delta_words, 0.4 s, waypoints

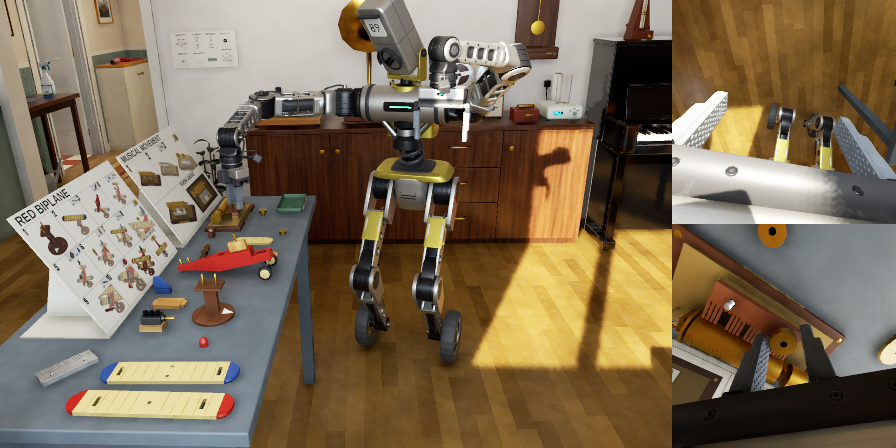R -328 551 1581, 0 100 0, 69 0 -72, 33. L 257 307 1363, 0 100 0, -93 0 37, 110. Base. Camera 612, -1 37 93, 100 3 0

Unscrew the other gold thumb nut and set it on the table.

R up 1 cw 56 B500500500
